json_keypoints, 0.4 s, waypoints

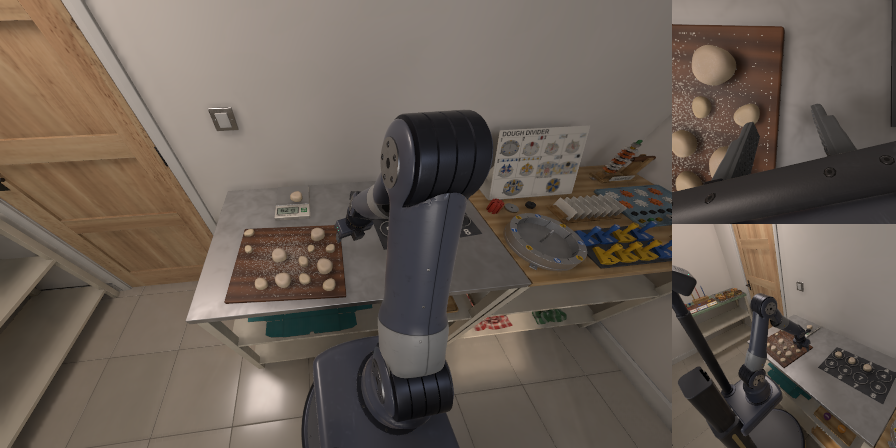R 499 12 90, 32 10 -94, 23 -97 -3, 58. Base. Head -10 48. Camera 18 140 707, 66 -12 -74, -18 -98 0
{"arm": {"points": [460.9, 0.1, 202.9, 490.4, 50.1, 90.9, 508.2, -25.8, 88.8]}, "base": [0.0, 0.0, 0.000], "head": [-0.176, 0.839]}

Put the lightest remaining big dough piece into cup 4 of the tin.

{"arm": {"points": [398.3, 128.4, 200.0, 419.1, 187.2, 90.3, 459.0, 120.2, 89.7]}}
